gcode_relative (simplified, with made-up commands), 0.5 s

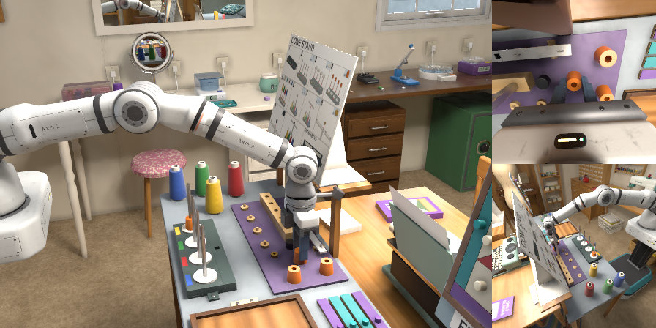R 749 -268 37, 0 0 -100, -5 -100 0, 29. Camera 355 -1150 671, 27 88 -39, 95 -30 -3

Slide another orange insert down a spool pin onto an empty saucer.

G91 G1 X-2.0 Y0.4 Z19.5 A-0.3 B-6.1 C0.0 S23.5
